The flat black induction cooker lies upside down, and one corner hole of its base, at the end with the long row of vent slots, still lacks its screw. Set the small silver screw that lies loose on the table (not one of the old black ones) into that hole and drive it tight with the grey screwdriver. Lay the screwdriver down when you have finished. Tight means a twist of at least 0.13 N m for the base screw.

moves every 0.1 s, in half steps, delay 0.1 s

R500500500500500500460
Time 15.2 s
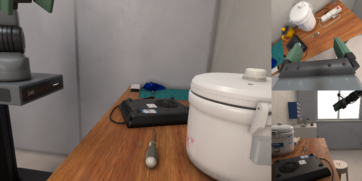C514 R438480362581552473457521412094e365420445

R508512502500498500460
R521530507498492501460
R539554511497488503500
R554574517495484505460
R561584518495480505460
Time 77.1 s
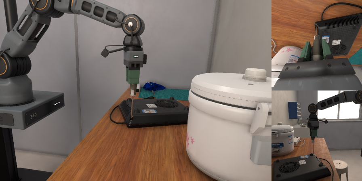C514 R497532411500600500458500591032e417464430

R502500500498378500500
R502498500499378498500
R500500502500378498500
R499500504500378498500
R498500501498378500500
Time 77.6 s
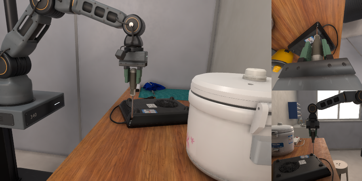C514 R497532411500600500400500502032e417464430

R500498502498380500500
R498498501499380498500
R498500501500388498500
R498500500500428500500
R500500500500472500500
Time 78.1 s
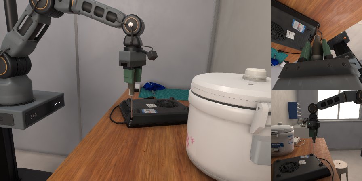C514 R497532412500600500447500415032e417463431

R500500500
R498500500500500500500
R500500500
R500500500
R500502500
R500506500500508500500
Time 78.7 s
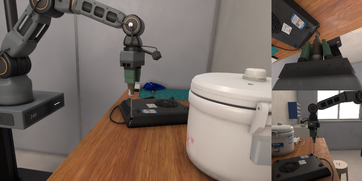C514 R497532412500600500452500412032e417463431

R500508500500548500500
R500506500500592500500
R502506499500616500500
R502508499501624502500
R503508497502624500500
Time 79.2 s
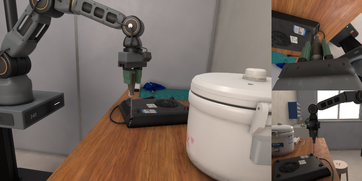C514 R497533412500600500408500460032e418464431

R503508497502624500500
R501508496502624500500
R501508496500624500500
R500508498500622500500
R501508496500622502500
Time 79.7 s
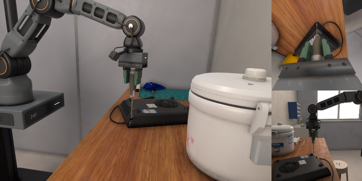C514 R497533411500600501423500564032e418464430

R501508496500622502500
R499508498500624502500
R499508498498624500500
R499508498500624502500
R499508498500624502500
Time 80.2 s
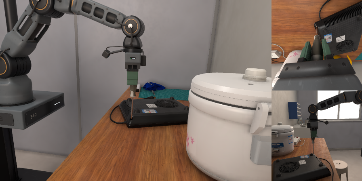C514 R497533411500600501523499597032e417464430

R498508500500622502500
R498508501500624502500
R498508501500622502500
R498508501499622504500
R498508501501622504500
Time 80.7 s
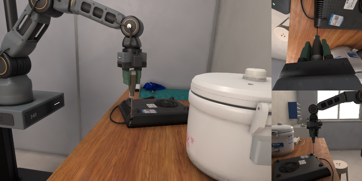C514 R496534411501600500597499524032e417463430

R500508502501624502500
R500508502501624502500
R501508502501624502500
R501508502501622502500
R501508502501622502500
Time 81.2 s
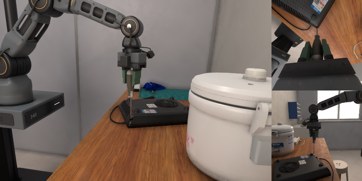C514 R496534411500600500565500424032e417463431

R501508502501614502500
R502508500500572502500
R502508500500530500500
R500508500500506500500
hold
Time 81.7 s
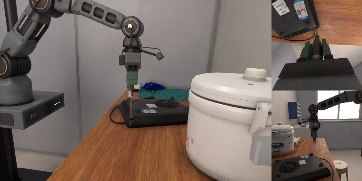C514 R496534412500600500505500400032e417463431

R500506500
R500500500
R500494500500492500500
R499492498500452500500
R499494498500406500500
R499498498498382500500
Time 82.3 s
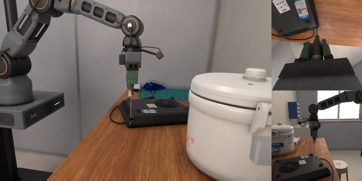C514 R496533412500600500528500404032e416463431

R499500498499380498500
R499500498500380498500
R501500496500378500500
R501500496498380500500
R500500498499380498500
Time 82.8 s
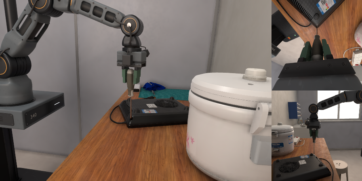C514 R496533411500600500598500481032e417463430

R500498498499378498500
R502500499498378500500
R504500499498380500500
R504500499498380500500
R502498500498378500500
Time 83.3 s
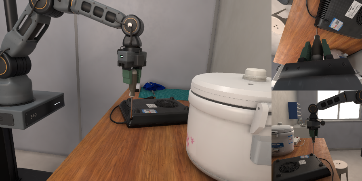C514 R497533410500600500562500579032e417463430

R502500500500378500500
R502500500500380500500
R502500500499378498500
R501498502499378498500
R501498504499380498500
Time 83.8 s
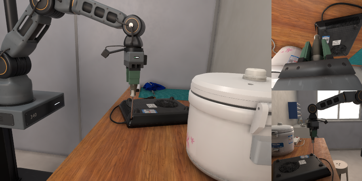C514 R497533411500600500458500591032e417464430

R501500502498378500500
R500500502498378500500
R500500502500378500500
R499500504500378498500
R498500501499378498500
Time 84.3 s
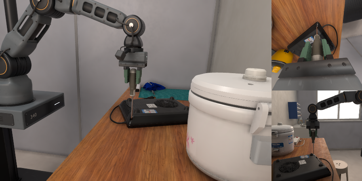C514 R497533411500600500400500503032e418464431

R498498501499378498500
R498498501498380500500
R498500501498386500500
R496500499500426500500
R498500500
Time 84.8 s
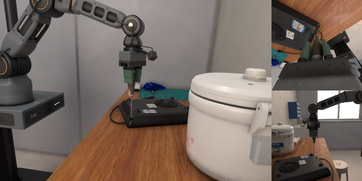C514 R497533412500600500448500415032e417463431

R500500500500496500500
hold
hold
R500500500
R502502500
R502504500
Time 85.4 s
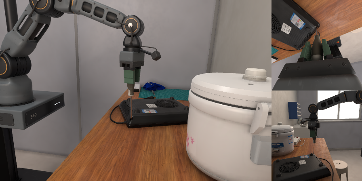C514 R497533412500600500452500412032e417463431

R500506500500506500500
R500506500500546500500
R500506498502590500500
R502506499502614500500
R502508499502618500500
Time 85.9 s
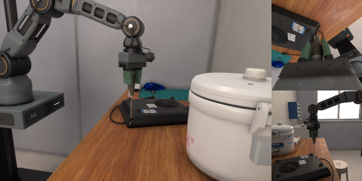C514 R497534412500600500415500448032e417464431

R504508499500620502500
R503508497500620502500
R503508497500620500500
R501508496500620500500
R501508496500618500500
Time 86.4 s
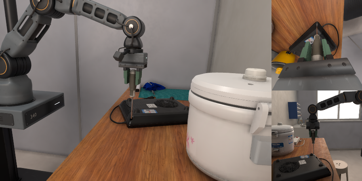C514 R497534412500600500413500550032e418464431

R501508494500618500500
R499508494500620500500
R499508496500620502500
R499508496500620502500
R499508498500620502500
